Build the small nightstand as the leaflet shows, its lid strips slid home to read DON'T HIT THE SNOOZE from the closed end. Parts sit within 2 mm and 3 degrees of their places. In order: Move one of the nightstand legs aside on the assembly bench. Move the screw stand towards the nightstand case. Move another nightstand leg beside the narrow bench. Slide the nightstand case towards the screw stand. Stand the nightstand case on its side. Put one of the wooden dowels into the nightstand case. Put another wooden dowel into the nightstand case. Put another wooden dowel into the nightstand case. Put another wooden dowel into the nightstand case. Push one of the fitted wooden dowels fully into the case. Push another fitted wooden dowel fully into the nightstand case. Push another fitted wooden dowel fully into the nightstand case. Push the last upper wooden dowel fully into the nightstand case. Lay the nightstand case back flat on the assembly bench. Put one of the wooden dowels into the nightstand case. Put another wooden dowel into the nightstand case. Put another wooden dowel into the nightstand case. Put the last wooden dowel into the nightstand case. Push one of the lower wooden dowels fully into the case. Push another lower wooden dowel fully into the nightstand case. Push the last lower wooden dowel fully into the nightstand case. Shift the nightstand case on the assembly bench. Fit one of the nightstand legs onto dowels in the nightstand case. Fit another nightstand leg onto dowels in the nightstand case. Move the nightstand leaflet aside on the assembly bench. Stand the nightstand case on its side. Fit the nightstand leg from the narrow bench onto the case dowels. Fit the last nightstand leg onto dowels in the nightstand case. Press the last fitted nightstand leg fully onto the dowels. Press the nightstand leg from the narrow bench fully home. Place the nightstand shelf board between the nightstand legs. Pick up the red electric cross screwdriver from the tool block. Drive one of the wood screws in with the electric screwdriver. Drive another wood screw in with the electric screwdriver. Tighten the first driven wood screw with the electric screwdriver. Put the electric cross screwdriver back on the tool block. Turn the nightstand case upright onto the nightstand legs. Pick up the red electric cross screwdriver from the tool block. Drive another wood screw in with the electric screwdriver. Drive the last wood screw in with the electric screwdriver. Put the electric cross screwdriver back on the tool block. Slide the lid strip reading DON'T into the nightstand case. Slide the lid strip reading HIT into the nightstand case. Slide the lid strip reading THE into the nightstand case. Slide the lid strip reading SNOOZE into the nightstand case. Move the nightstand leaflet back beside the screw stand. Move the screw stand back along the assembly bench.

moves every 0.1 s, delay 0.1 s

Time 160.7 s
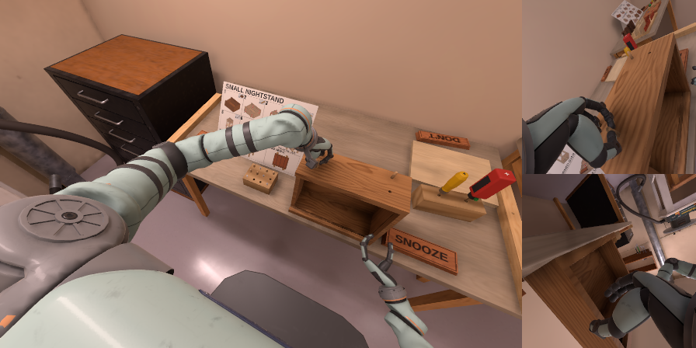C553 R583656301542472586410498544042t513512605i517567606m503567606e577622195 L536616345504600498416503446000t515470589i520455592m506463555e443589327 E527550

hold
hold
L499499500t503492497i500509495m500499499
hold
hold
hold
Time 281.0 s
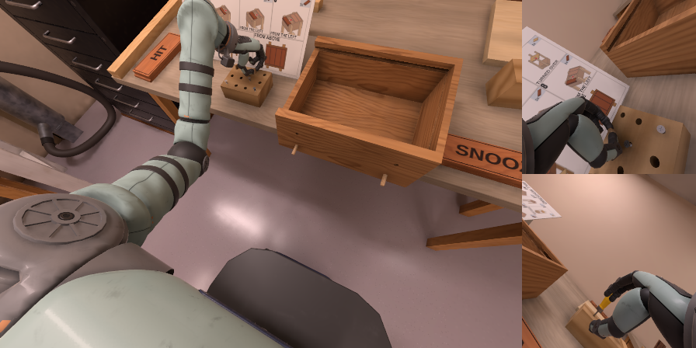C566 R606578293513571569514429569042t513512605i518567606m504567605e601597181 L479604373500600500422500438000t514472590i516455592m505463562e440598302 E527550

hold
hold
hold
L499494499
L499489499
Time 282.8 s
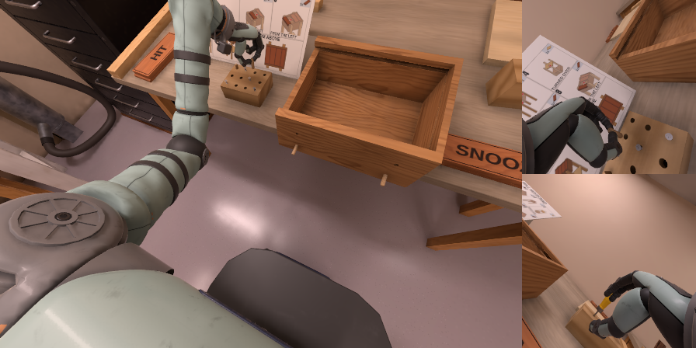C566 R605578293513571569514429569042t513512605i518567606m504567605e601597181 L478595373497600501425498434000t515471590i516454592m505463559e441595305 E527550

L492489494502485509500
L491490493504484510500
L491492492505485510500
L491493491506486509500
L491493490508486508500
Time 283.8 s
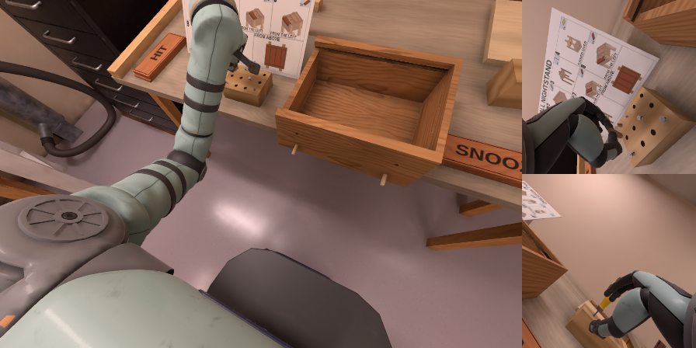C566 R605578293513571569514429569042t513512605i518567606m504567605e601597181 L468589365463591518469506405000t515471590i516454592m505463559e439600300 E527550

L492502485516494505500
L493503485517496504500
L493505484518497503500
L493506483518499502500
L494506483518501502500
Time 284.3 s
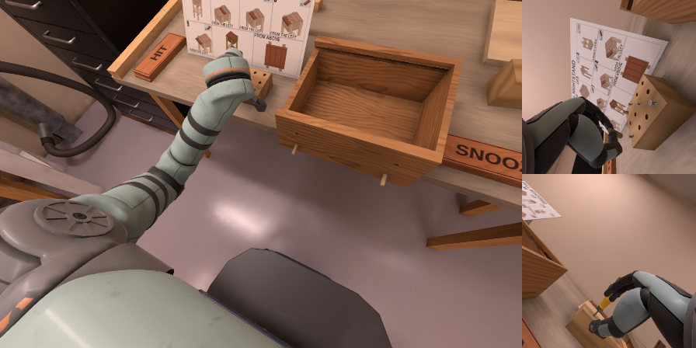C566 R606578293513571569514429569042t513512605i518567606m504567605e601597181 L464591357454578542476535409000t515471590i516454592m505463559e424605292 E527550

L495507482518502501500
L496507482517504500500e465492487
L497508482517505500500e467489489
L498508481517506499500
L499508480516508499500
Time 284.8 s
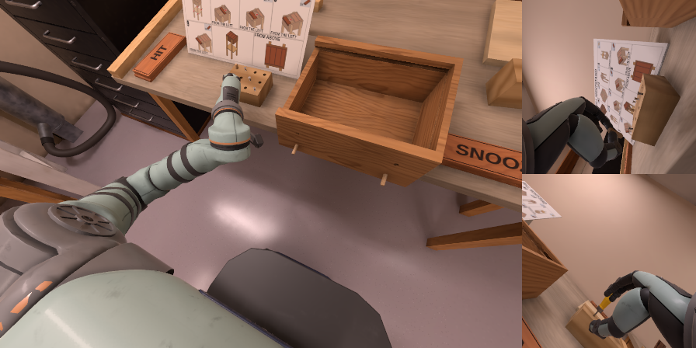C566 R606578293513571569514429569042t513512605i518567606m504567605e602597181 L462595348458559569470563428000t515471590i516454592m505463559e405602284 E527550

L501508480516509499500
L502507480516510498500
L503507479515511498500
L505507479514512499500e486489497
L507506479513513499500e490490500
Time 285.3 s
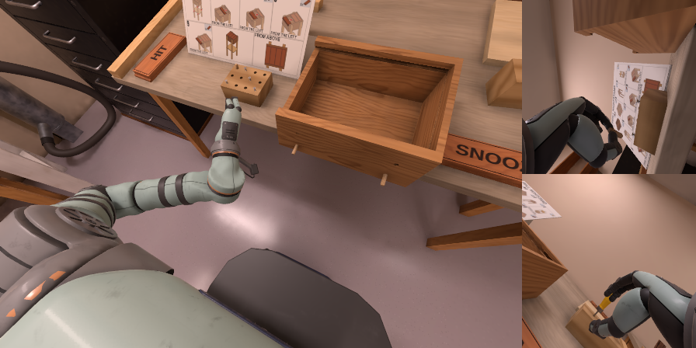C566 R606578293513571569514429569042t513512605i518567606m504567605e602597181 L465600337477534591460582459000t515471590i516454592m505463559e391595277 E527550

L509505478512513498500e493493500
L511504477512514498500
L513503477512515499500
L515502477511515499500
L518499476510515499500
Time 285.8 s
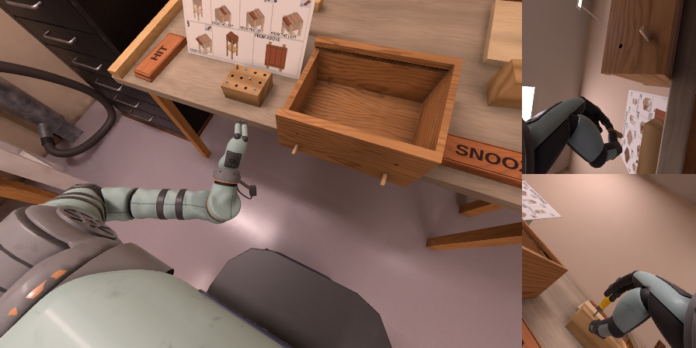C566 R606578294513571569514429569042t513512605i518567606m504567605e602597181 L472602324504513599456589490000t515471590i516454592m505463559e389592277 E527550

L521497475509516500500
L525495475509517500500e507499514
L528493474508517500500e511500517
L532490473507517501500
L536487474507516502500
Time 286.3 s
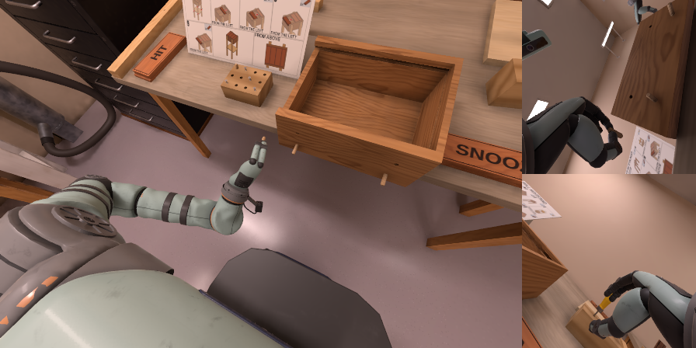C566 R606578293513571569514429569042t513512605i518567606m504567605e602597181 L488600309534499594457589517000t515471590i516454592m505463559e393593283 E527550

L533487485506513502500
L528490497504509501500
L519493507502505500500
L509496510
L503497507
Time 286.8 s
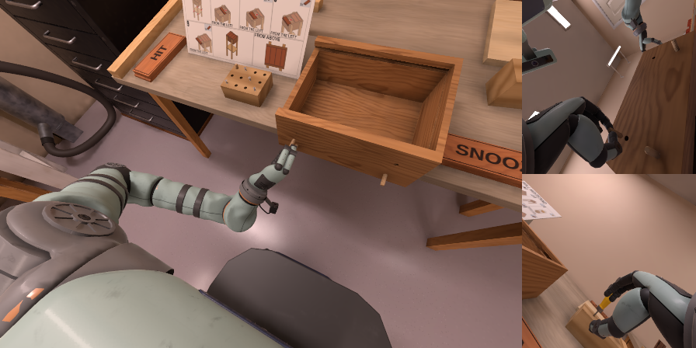C566 R606578293513571569514429569042t513512605i518567606m504567605e601597181 L500596307548494588459586528000t515471590i516454592m505463559e400594289 E527550

hold
hold
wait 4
L501499501
L502499503500499501500
L503499504
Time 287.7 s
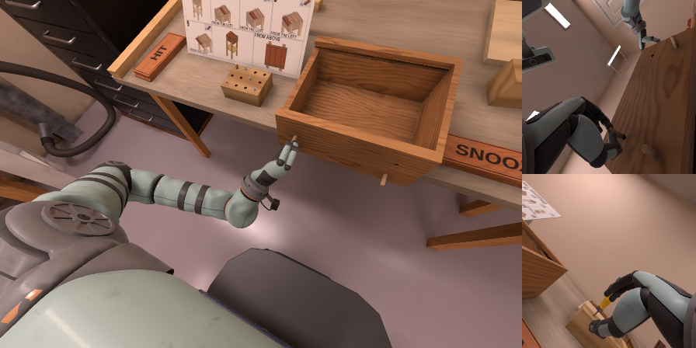C566 R606578293513571569514429569042t513512605i518567606m504567605e602597181 L501596309548494588459586528000t515471590i516454592m505463559e401594290 E527550

L502498503
L501498502
hold
hold
hold
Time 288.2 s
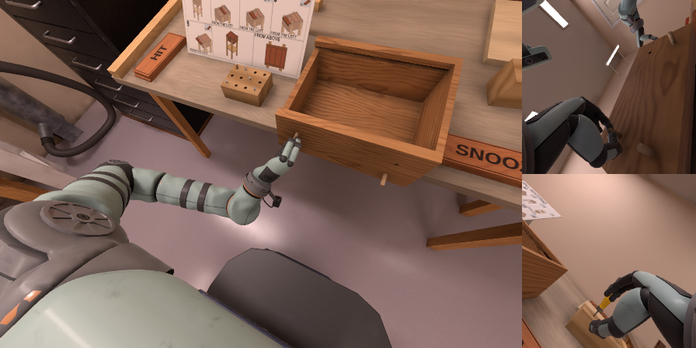C566 R606578293513571569514429569042t513512605i518567606m504567605e602597181 L502596311547495588457586528000t515471590i516454592m505463559e402594291 E527550

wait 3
L500499500t501495498i501504498m500500499
L500499501t501492496i501507496m500500498
L501498502t501491495i501509494m500500497
L501498503
L501499502t501491496i500509495m500500497
Li497509495
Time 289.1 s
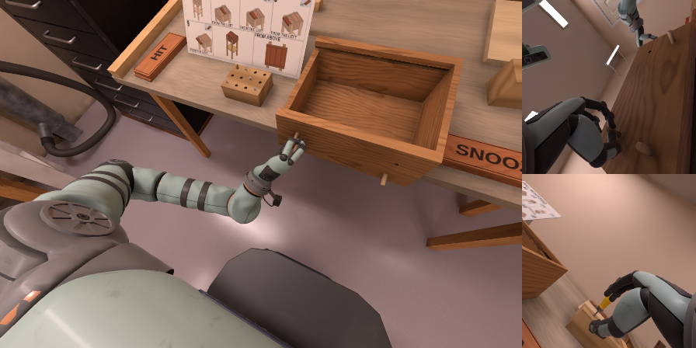C566 R606578293513571569514429569042t513512605i518567606m504567605e602597181 L503596311547495588457586528000t515470589i521456591m505463556e402594291 E527550

Lt502491497m500500498
hold
hold
L499499499t503491496i502509494m500499499
hold
hold
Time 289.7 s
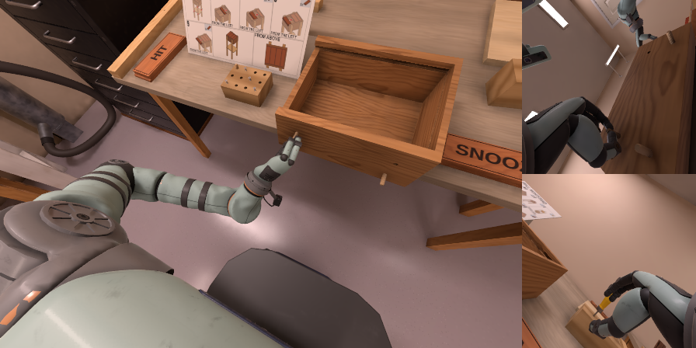C566 R606578293513571569514429569042t513512605i518567606m504567605e602597181 L503596311547495588457586528000t514470590i516455593m505463554e402594291 E527550

hold
Lt502494498i501506497
Lt500499500i500501500
Lt500501500i500499500
L500498500t500502500i500498500
Lt500503500i500498500
Lt500503500i500497500
Lt500507501i499491499m500501503
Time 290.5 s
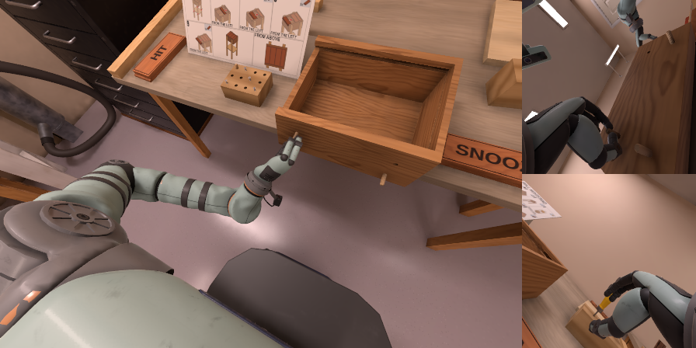C566 R606578293513571569514429569042t513512605i518567606m504567605e602597181 L503596311547495588457586528003t514473590i515452593m505462553e402594291 E527550

Lt500505501m500500505
Lt500502500m500500505
Lm500500505
Lm500501504
Lm500501503
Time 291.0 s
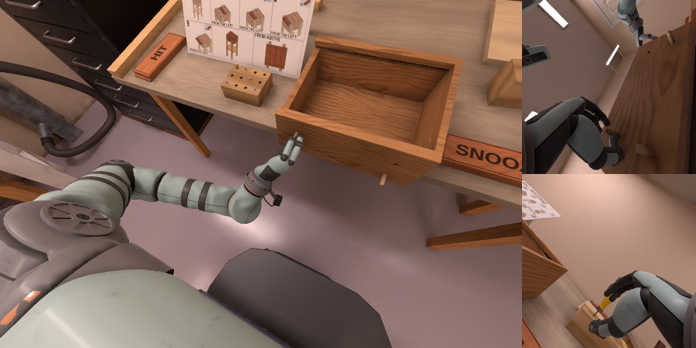C566 R606578293513571569514429569042t513512605i518567606m504567605e602597181 L503596311547495588457586528011t514477591i514444592m505463560e402594291 E527550

L498499497
L495498492i500501500m500500501
L490498487
L480501482
L469503483499499501500
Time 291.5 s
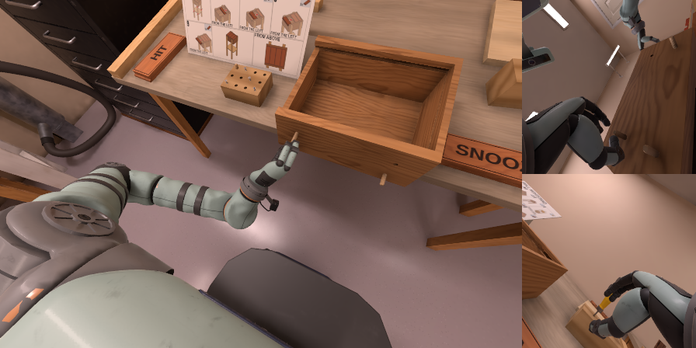C566 R606578293513571569514429569042t513512605i518567606m504567605e601597181 L499596307547495588457586528010t514477591i514444592m505464562e400594289 E527550

L457503492497499502500
L452501505495499503500e465463494
L454497520492498504500e469454501
L461492533490497505500e475449506
L469489541487497506500
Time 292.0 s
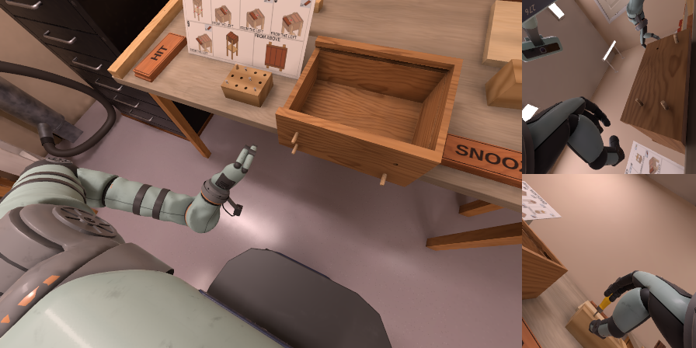C566 R606578294513571569514429569042t513512605i518567606m504567605e602597181 L477597310545507589451586518010t514477591i514445592m505464562e384578285 E527550

L476487546485497507500
L481487548484497507500
L485487547484498507500
L489487546483498507500
L493488544483497507500
